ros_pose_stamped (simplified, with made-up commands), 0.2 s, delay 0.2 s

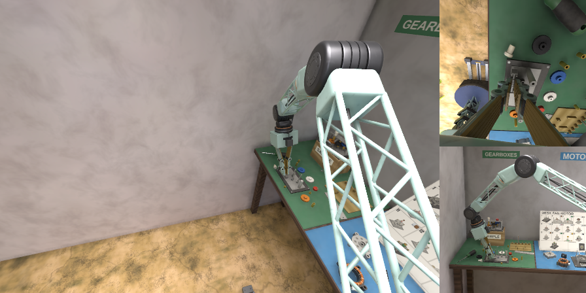R 823 293 867, -19 -30 -93, 71 -70 8, 8. Camera 53 255 1598, 66 41 -63, 53 -85 0
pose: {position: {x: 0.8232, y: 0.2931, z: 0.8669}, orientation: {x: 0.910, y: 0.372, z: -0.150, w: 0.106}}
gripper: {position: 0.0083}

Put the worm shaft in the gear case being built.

pose: {position: {x: 0.8232, y: 0.2931, z: 0.8708}, orientation: {x: 0.910, y: 0.372, z: -0.151, w: 0.106}}
gripper: {position: 0.0233}
